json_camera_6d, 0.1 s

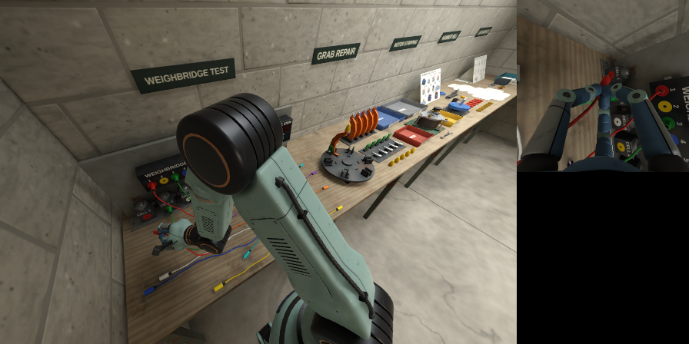R -334 215 605, -85 15 50, 4 -94 35, 2, tips 0 -10 146, 6 3 144, -8 7 146. Base. Camera 1567, 0 -72 -69
{"arm": {"position": [-0.334, 0.215, 0.605], "rotation": [-0.520, -0.320, -0.792, 0.043, -0.936, 0.350], "gripper": 0.002, "thumb": [0.000, -0.010, 0.146], "index": [0.006, 0.003, 0.144], "middle": [-0.008, 0.007, 0.146]}, "base": [0.000, 0.000, 0.000]}

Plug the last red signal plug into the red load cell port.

{"arm": {"position": [-0.355, 0.210, 0.623], "rotation": [-0.571, -0.383, -0.726, 0.191, -0.922, 0.336], "gripper": 0.000, "thumb": [0.000, -0.005, 0.144], "index": [0.003, 0.001, 0.143], "middle": [-0.002, 0.002, 0.142]}, "base": [0.000, 0.000, 0.000]}
